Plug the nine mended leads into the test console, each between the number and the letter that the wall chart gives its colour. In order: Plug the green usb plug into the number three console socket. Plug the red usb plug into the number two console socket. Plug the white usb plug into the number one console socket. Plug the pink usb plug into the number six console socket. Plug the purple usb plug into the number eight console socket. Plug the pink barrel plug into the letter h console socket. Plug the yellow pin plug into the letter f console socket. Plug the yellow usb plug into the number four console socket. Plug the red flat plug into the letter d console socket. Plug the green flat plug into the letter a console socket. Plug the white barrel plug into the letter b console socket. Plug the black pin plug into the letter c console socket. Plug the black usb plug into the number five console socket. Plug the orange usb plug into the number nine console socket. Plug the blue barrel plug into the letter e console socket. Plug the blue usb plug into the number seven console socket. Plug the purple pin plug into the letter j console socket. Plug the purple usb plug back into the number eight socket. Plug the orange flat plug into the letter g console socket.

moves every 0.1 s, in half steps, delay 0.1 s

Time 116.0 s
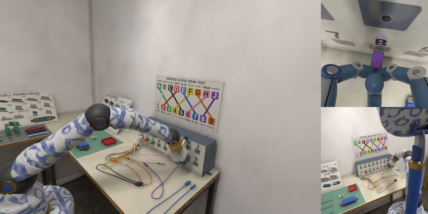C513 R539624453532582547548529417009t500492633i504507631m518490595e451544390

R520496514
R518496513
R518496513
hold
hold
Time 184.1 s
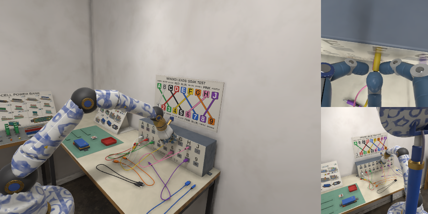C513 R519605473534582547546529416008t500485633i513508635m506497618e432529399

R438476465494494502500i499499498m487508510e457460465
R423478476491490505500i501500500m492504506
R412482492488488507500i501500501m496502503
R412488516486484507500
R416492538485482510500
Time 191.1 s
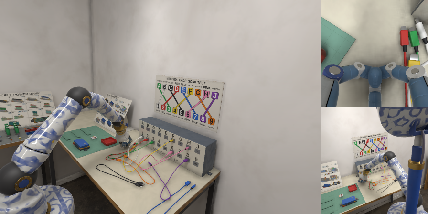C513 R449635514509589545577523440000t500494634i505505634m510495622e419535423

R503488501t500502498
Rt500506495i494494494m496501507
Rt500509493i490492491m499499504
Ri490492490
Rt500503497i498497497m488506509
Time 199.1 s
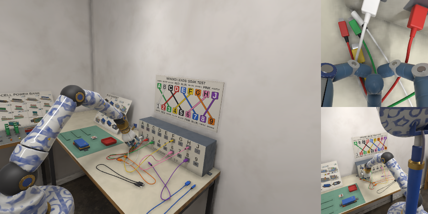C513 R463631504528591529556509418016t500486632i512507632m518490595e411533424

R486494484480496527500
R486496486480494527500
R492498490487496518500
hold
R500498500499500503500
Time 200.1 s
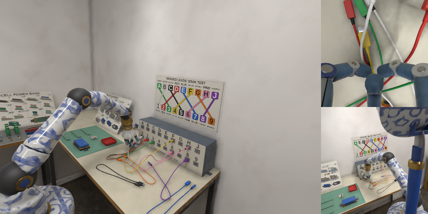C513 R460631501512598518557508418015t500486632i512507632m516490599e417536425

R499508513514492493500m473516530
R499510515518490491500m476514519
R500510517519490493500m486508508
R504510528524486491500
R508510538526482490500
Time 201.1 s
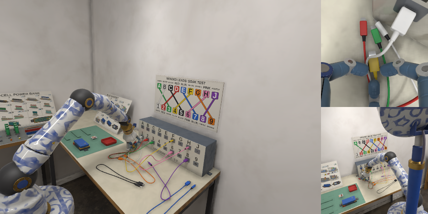C513 R461634512514589543572520433022t500481632i515509632m483510632e421537422

R501506504
hold
Rm502500501
hold
R499500503
R498494501m502500500
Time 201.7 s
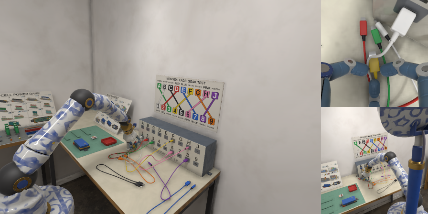C513 R461633512514589543572520433021t500481632i515509632m484510633e421536422

R500480494498502501500
R501464487494506500500
R502458482494508500500m500500499
R504458482494510502500m499500499e490482485
R503470486
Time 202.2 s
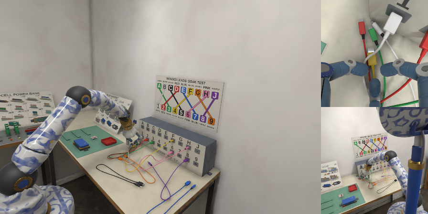C513 R461625509516591539568518429020t500481632i516509632m485509633e418532419

R502486495498504501500m499500500
hold
hold
hold
Rm507496502
Rm510494497
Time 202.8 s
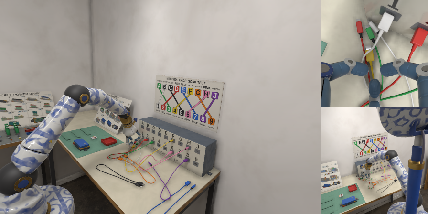C513 R462623508516591537566518427021t500481632i516509632m484509632e418532419

Rm512493490
Rm512493489
Rm511493489
Rm510494488
Rm509495487
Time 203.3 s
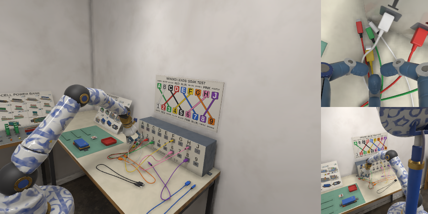C513 R462623508516591537566518427009t500481632i516509632m501499621e418532419

Rm508495487
Rm507496487
Rm507496489
Rm506496490
Rm506497491
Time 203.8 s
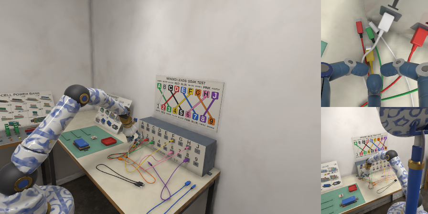C513 R462623508516591537566518427018t500481632i516509632m513493603e418532419

R504502499501500497500m504498494
R514510497503498486500
R521518499504498475500
R515528501503500480500
R506536500
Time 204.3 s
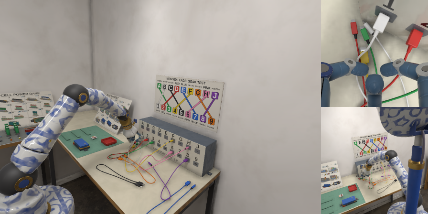C513 R465626508526588540569512429022t500481632i516510632m517490595e415532421

R501538502
R498532505
R489520511
R480510516
R477502517
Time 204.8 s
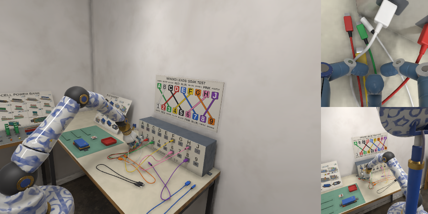C513 R464634510528587540569511428022t500481632i516510632m517490595e414535425

R480502514
R488506509
R495512504
R498512501
R499508498
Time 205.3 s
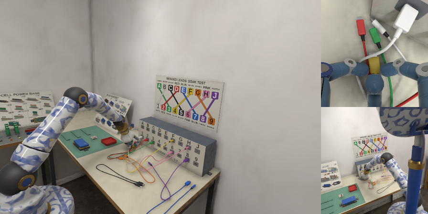C513 R461636512528587540569511428022t500482632i516510632m517490595e412536427

R505502496
R511500496
R515498494500506500500
R518498491500510500500
R519500489500512500500
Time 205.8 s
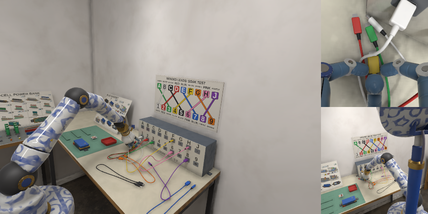C513 R463636511529587539567511426022t500481632i516510632m517490595e413536427

R519500489501514502500
R512500493503510509500
R507502495508504516500
R506502498512500521500
R504500499514500525500
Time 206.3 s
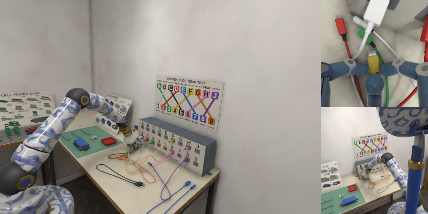C513 R466637509525588540560519422022t500481632i516509632m517490595e418537424

R504500499510500522500
R502500499508500516500
R496500501506498511500
R493500503502496506500
R489500504501494502500
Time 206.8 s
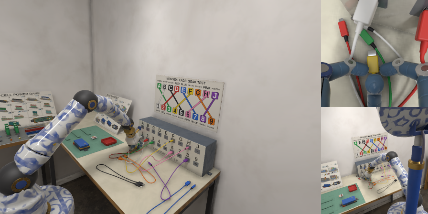C513 R465636509512588546557532424022t500481632i516509632m517490595e426537420

R485500506501494502500
R491492503
R496484501498498501500
R496484495490498495500
R495488491480498492500
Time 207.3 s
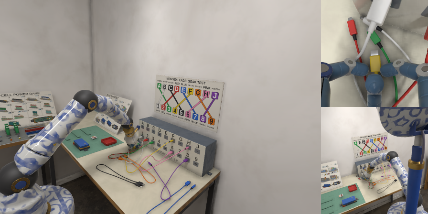C513 R463634510511588546559531426022t500481632i515510632m517490595e424536420

R492490490476500492500
R493492488474500493500
R492492484474500499500e487508518
R491494482477500507500
R495496487485500506500
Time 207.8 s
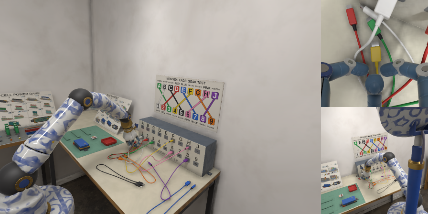C513 R461632506514596526560512421022t500481632i515510632m517490595e419537425

hold
hold
hold
R511508507504492499500
R521516511506484498500
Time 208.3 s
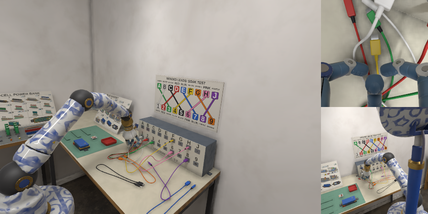C513 R461632505512597522561510421022t500481632i515510632m517490595e420538425

R518522508504486499500
R505522502
R499514503
R498506505
R496502508
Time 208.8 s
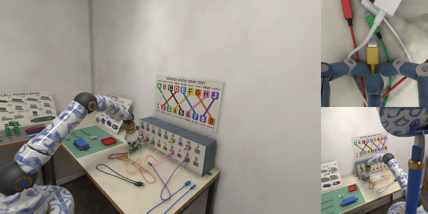C513 R463637507511596525567511427022t500481632i516510632m517490595e422541426

R496502508
R500506504
R499508503
hold
R500506500
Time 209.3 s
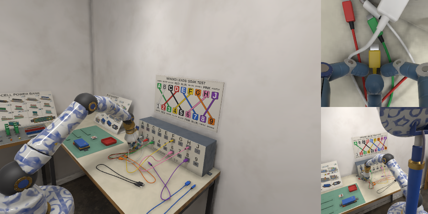C513 R463637508511596525567512426022t500482632i515510632m517490595e422542427

hold
hold
R500504500t500504501i498498500m488507530
R500502500t500505501i496497500m483510537
R501502502t500506501
